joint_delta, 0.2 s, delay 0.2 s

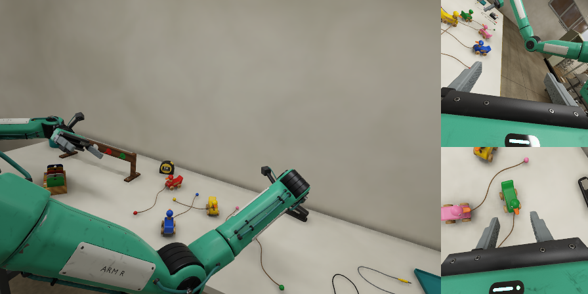R joints 40 34 19 65 41 -99 93, 682 -602 980, 43 30 -85, 83 -49 25, 54. L joints 53 40 -62 94 -39 56 -50, 558 31 1066, -20 -97 -13, -86 12 49, 110. Torso joints 704. Camera -38 -616 1451, 90 25 -35, 33 -93 17

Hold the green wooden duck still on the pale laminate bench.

R503474484444479566484490
